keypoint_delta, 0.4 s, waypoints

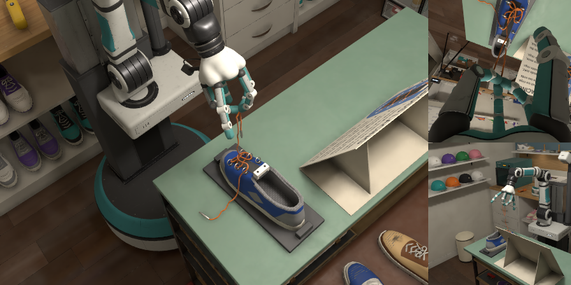R -8 802 656, 35 85 -40, 94 -31 17, 0, tips 0 -6 135, 89 -29 145, 4 4 136, -7 5 134, -89 -29 145. Base. Camera 1114, -7 81 58, 100 8 0

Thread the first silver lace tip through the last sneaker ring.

Rt500511490i500500500m492491492r508494493l500500500 B500500500
